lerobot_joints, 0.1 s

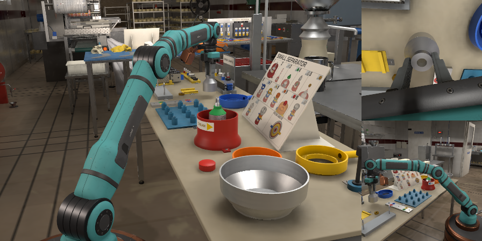R joints -28 40 46 0 94 -146, 917 449 108, 0 0 -100, -11 -99 0, 38. Camera -234 -986 445, 53 79 -30, 83 -56 -3
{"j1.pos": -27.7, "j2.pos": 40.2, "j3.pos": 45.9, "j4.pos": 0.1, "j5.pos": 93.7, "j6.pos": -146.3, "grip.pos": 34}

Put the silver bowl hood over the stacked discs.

{"j1.pos": -27.4, "j2.pos": 40.4, "j3.pos": 38.7, "j4.pos": -0.1, "j5.pos": 100.3, "j6.pos": -145.6, "grip.pos": 25}
